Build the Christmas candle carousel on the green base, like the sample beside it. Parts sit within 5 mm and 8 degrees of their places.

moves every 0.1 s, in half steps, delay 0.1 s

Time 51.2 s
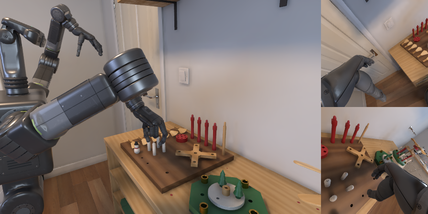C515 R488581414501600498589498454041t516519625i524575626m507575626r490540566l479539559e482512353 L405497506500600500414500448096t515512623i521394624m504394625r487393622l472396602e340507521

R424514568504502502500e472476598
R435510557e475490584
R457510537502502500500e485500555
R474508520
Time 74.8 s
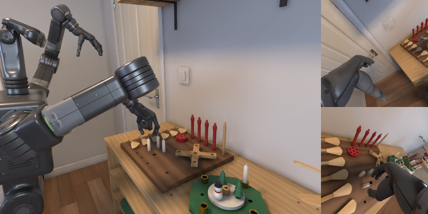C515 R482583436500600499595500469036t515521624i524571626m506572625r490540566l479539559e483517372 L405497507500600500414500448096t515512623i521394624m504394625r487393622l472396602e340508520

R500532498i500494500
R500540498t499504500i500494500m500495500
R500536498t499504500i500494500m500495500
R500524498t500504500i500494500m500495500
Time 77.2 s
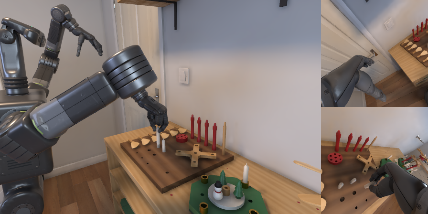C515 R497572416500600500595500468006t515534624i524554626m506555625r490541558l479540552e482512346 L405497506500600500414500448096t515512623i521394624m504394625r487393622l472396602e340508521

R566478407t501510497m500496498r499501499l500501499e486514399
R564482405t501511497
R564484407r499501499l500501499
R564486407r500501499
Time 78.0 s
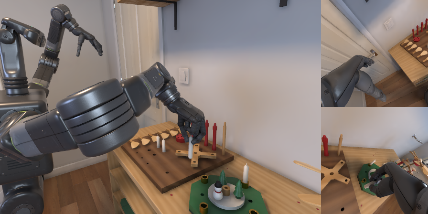C515 R524567377500600500595501468006t515534624i524554626m507555625r490542556l478542551e474525310 L405497506500600500414500448096t515512623i521394624m504394625r487393622l472396602e340508521

R564500409
R566506409e475528458
R566512411
R568518411
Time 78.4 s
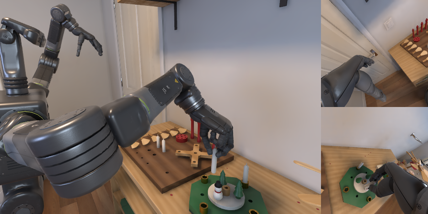C515 R536568360500600500595501468006t515534624i524554626m507555625r490542556l478542551e470530303 L405497506500600500414500448096t515512623i521394624m504394625r487393622l472396602e340508521

R565528415
R558534427i498493497r500501500
R551538440
R533530465
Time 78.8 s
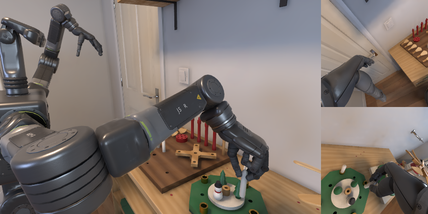C515 R550575342499600500595501468006t515534624i524554625m507555625r490543556l478542551e467537298 L405497506500600500414500448096t515512623i521394624m504394625r487393622l472396602e340508521

R518522481
R506510495t502509497i498495498
R500504500t502507498i499496498m499497499
hold
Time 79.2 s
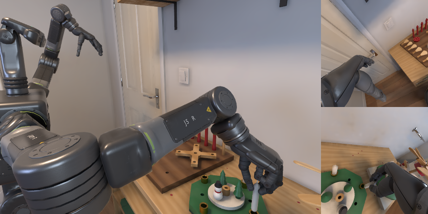C515 R553579339500600500595500468006t515534624i524554625m507555625r490543556l478542551e467538298 L405497506500600500414500448096t515512623i521394624m504394625r487393622l472396602e340508521

hold
Rt501507498
hold
R500496504
R498496506
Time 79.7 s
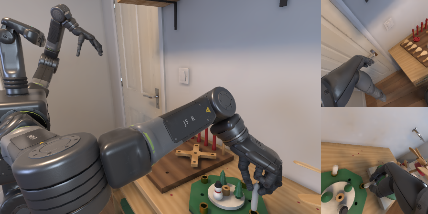C515 R552579339500600500595500468006t515534624i524554625m506555625r490543556l478542551e467538298 L405497506500600500414500448096t515512623i521394624m504394625r487393622l472396602e340508521

hold
hold
hold
R504502500
R506508501502500502500
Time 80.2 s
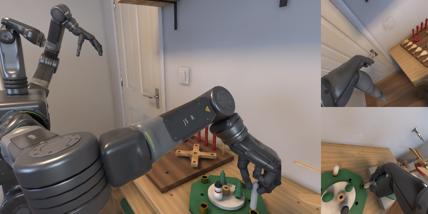C515 R552579340500600500595500468006t515534624i524554625m506555625r490543556l478542551e467538298 L405497506500600500414500448096t515512623i521394624m504394625r487393622l472396602e340508521

R504512500
R502514500
R500514500
R500514502
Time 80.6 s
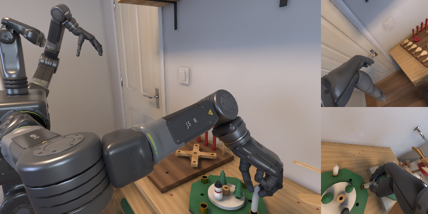C515 R553582340499600501595501468006t515534624i524554625m506555625r490543556l478542551e468538298 L405497506500600500414500448096t515512623i521394624m504394625r487393622l472396602e340508521

R498516502
R498520502e496498498
R498520500
R500518500t501508498i498494499
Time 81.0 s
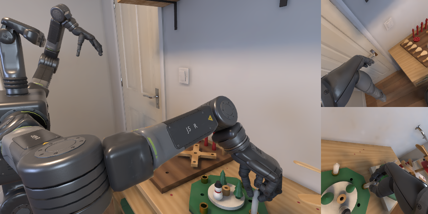C515 R553585340499600501595501468006t515534624i524554625m506555625r490543556l478542551e468539298 L405497506500600500414500448096t515512623i521394624m504394625r487393622l472396602e340508521

R500514500t501509497i498494498
Rt501511497i498493498m500496498
hold
hold
R498500500t501505499i499497499m500498500
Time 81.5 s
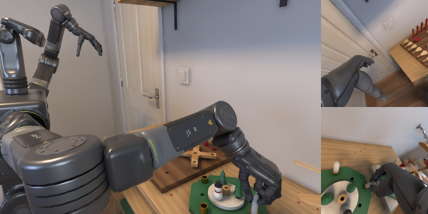C515 R553587340499600501595501468005t515534624i524554625m506554625r490543556l478542551e468539298 L405497506500600500414500448096t515512623i521394624m504394625r487393622l472396602e340508521

R498498500t500499500i500500499m499500500
Ri500501500m500501500
Rt500499500i500502500m500502500
Rt500498500i500502500m500503500
Rt500497500i500503500m500503500
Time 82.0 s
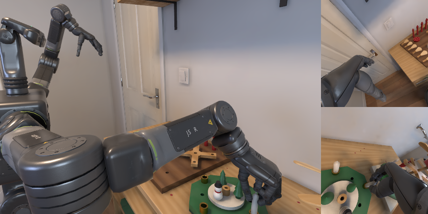C515 R553587340499600501595501468009t514532624i524556625m506556625r490543556l478542551e467539298 L405497506500600500414500448096t515512623i521394624m504394625r487393622l472396602e340508521

Rt500492500i501513500m500511500r500498503l500499503
R500496500t501489500i500516500m500514500r500499503
R500486500t501492500i500512500r500498506l501498506
R500474502t500497500l500499504
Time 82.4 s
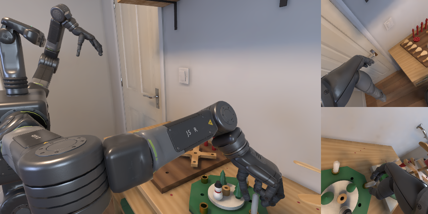C515 R553587340499600501595501468027t515525624i524566625m506566625r490542558l478541553e467539298 L405497506500600500414500448096t515512623i521394624m504394625r487393622l472396602e340508521

R500456502l500500503
R498446504r500500502l500500502
R489444517r500500502
R479452534r500500502
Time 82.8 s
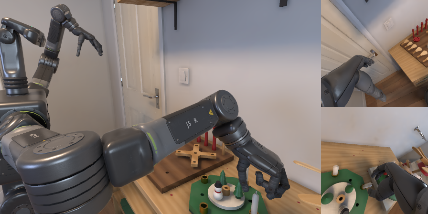C515 R553579340499600501595501468035t515521624i524572625m506571625r490541563l478540557e468537299 L405497506500600500414500448096t515512623i521394624m504394625r487393622l472396602e340508521

R467466561500498500500r500500502l501500501
R455474583500496500500e510474519
R446488596500494500500
R444496598498494500500l500499501
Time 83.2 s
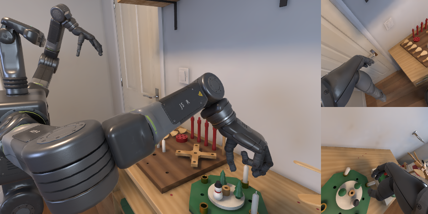C515 R547572351499600501595501469035t515522624i524572625m506572625r490541565l479540559e469534301 L405497506500600500414500448096t515512623i521394624m504394625r487393622l472396602e340508521

R444506598498494500500r500499501
R444510596500494500500e523476540
R442516595500494502500e522472544
R442516595500492502500e524472550
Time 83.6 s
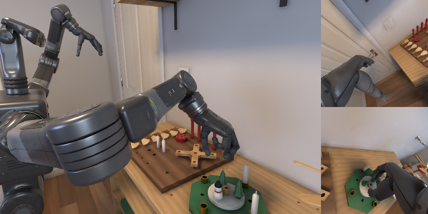C515 R536573371500600500596500473035t515522624i524572625m506572625r490540566l478539560e473529308 L405497506500600500414500448096t515512623i521394624m504394625r487393622l472396602e340508521

R444518596500492500500e526478554
R444518594502492500500e525480560
R442518591500494500500e526482568
R442516593500494500500e524478576
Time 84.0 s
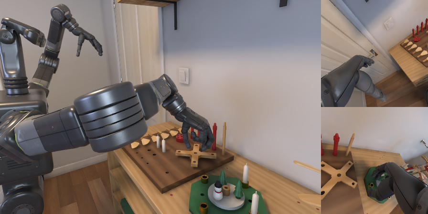C515 R524577391500600500598500478035t515522624i524572625m506572625r490540566l478539560e479524320 L405497506500600500414500448096t515512623i521394624m504394625r487393622l472396602e340508521

R442516593500494500500e521478582
R440514593500494500500e519484584
R438510593500494500500e515484590
R440510589500494502500e508486591
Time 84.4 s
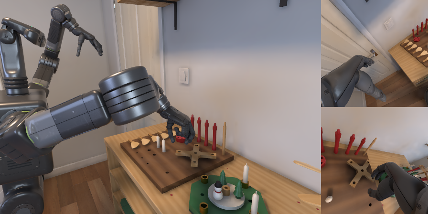C515 R512580411500600500598500482035t515522624i524572625m506572625r490540566l478539560e484520337 L405497506500600500414500448096t515512623i521394624m504394625r487393622l472396602e340507520

R445506580e503488585
R452506568e500492574
R464504549
R478504528
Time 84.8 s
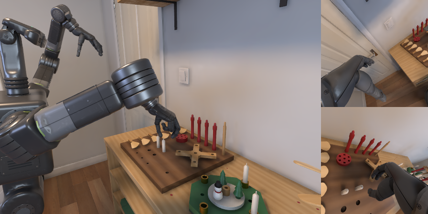C515 R501582428499600499599500485035t515522624i524572625m506572625r490540566l478539560e485517355 L405497507500600500414500448096t515512623i521394624m504394625r487393622l472396602e340508520

hold
R498498500
hold
hold
